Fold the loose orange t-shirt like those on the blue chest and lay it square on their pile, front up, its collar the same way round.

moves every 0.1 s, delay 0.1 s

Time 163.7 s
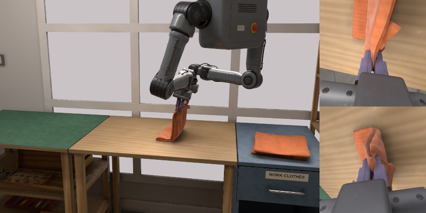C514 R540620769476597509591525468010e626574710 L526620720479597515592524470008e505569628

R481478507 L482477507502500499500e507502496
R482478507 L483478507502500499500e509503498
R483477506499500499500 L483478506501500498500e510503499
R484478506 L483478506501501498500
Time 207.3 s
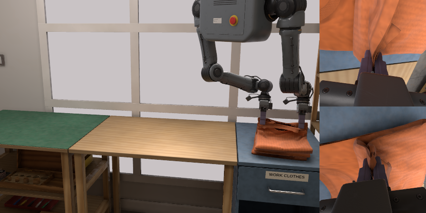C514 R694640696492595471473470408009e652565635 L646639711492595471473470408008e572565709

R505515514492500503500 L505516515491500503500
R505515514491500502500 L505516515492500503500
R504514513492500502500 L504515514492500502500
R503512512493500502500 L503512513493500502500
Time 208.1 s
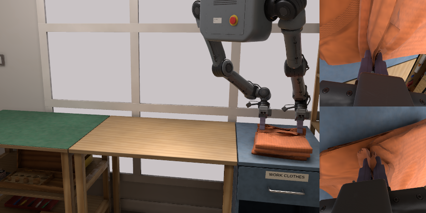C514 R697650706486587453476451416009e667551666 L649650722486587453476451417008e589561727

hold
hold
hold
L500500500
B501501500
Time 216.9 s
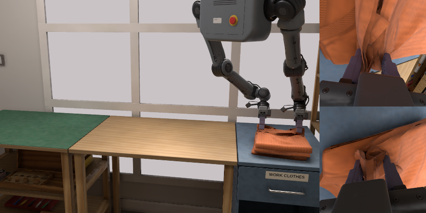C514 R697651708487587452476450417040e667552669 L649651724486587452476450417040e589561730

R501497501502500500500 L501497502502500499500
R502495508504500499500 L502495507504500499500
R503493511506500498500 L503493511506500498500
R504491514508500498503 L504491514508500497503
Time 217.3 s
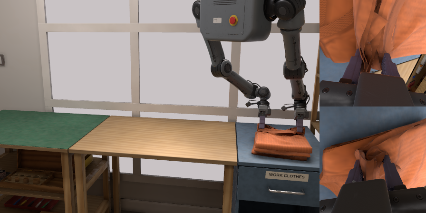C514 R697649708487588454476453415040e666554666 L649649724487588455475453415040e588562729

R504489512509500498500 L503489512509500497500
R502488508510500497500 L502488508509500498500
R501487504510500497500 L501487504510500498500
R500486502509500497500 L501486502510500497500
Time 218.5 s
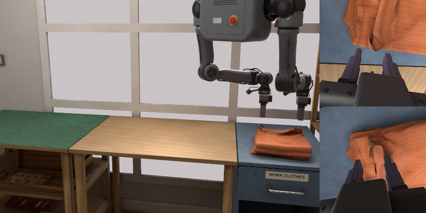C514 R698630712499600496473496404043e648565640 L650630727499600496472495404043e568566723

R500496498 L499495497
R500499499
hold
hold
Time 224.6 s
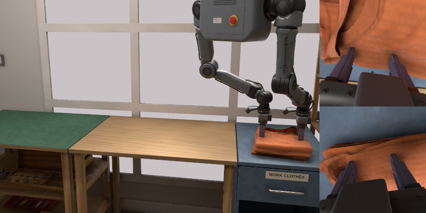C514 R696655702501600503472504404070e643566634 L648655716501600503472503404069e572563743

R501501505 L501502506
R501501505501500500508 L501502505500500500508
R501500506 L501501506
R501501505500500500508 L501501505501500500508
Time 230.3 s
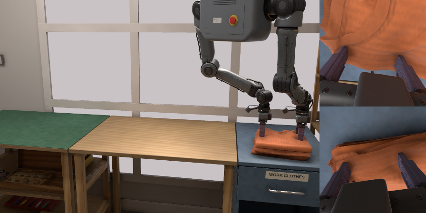C514 R698655707501600503472503404094e646565639 L649655721501600504472504404094e574562746

Le520490518
Le521488518
Le522487517
Le523486515
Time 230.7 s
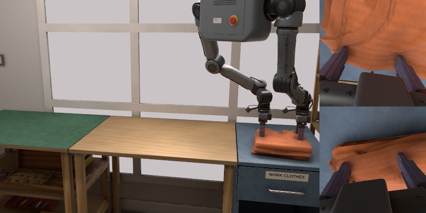C514 R698655707501600503472503404094e646566638 L649655721501600504472504404094e583558754

Le523485514
Le524484512
Le524483511
Le525483509
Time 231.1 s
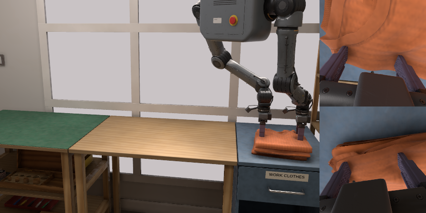C514 R698655707501600503472503404094e646566638 L649655721501600504472504404094e592551760

Le525482507
Le525481505
Le525481502
R500500502 L501500503e522482501
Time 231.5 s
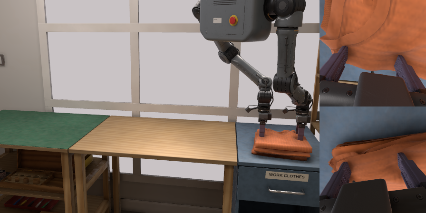C514 R698655707501600503472503404094e646566638 L649655721501600503472504404094e603544763

R500496502 L500496503e513488502
R500491501 L500491502e504493505
R500483500 L500483501500500500500e501493509
R500477499 L500475499e501490512
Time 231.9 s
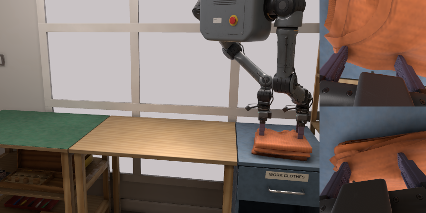C514 R697652707501600503473503404094e646566638 L649652722501600504472504404094e609538765

R499475499 L500471499e501489513
R499474498 L498470498e500489513
R499475496501500500500 L497470498499500500500e499489513
R498476494 L497470496e499489512
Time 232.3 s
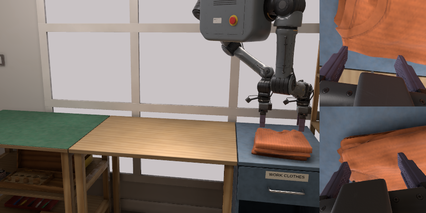C514 R697640706501600504473504404094e643566635 L648639721502600503472504404094e609534771

R497477492501500499500 L495470496499500499500e500489511
R498477490 L493471495e503486512
R497478488501500500500 L491471496499500499500e503486510
R497478486 L490471495e501489509
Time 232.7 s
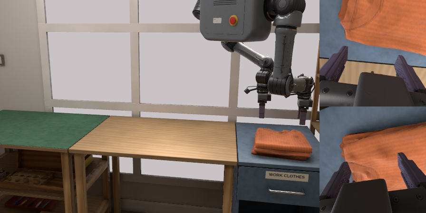C514 R696630702502600506473506404094e638566630 L646626719503600502472503404094e609528776

R495479484501500500500 L489471494499500499500e504485508
R495479481 L488472493e511477507
R495480479501500500500 L486472493e517471505
R495481477 L484473492499500500500e515473504
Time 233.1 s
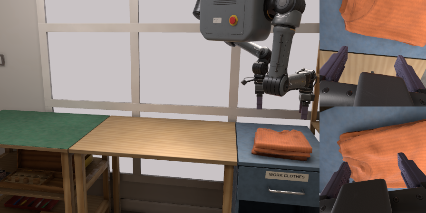C514 R694620694502600507473508404094e632565625 L641612716505600501472502404094e611521780

R494481475 L482473491499500499500e514473502
R494482474501500500500 L482473491499500499500e517468499
R494483471 L481473491e517469497
R492485470501500499500 L479474491499500500500e516471493
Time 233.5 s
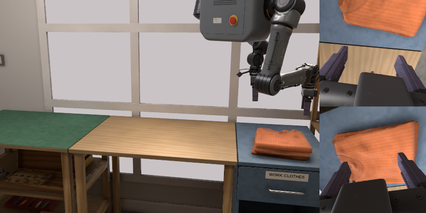C514 R692612683502600509473509404094e622564622 L633600712507600499473501404094e618507781

R493487471 L480477490499500499500e515475492
R494489475 L482481492e511484492
R496492483500500500500 L488486495
R498496490 L493492496
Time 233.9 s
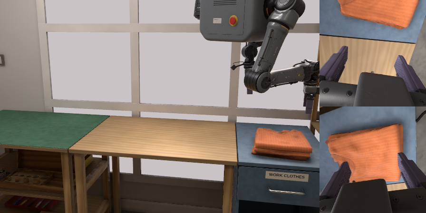C514 R689606671503599510473511404094e610560621 L625591709508600499473501404094e624497778

R499499495
hold
R500500500 L500500500
hold
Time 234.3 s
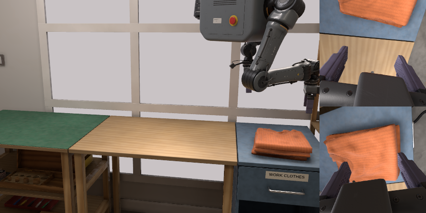C514 R689606669503599510473511404094e607559621 L623589708508600498473501404094e625496778

hold
hold
hold
hold
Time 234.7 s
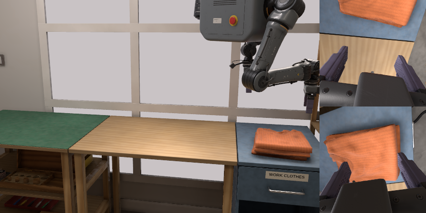C514 R689606669503599510473511404094e607559621 L623589708507600498473501404094e625496778

hold
hold
hold
hold
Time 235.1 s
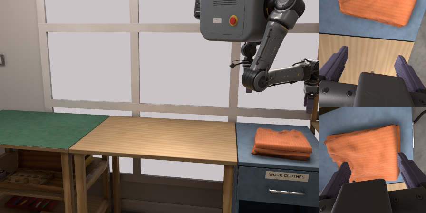C514 R689606669503599510473511404094e607559621 L623589708507600498473501404094e625496778

done
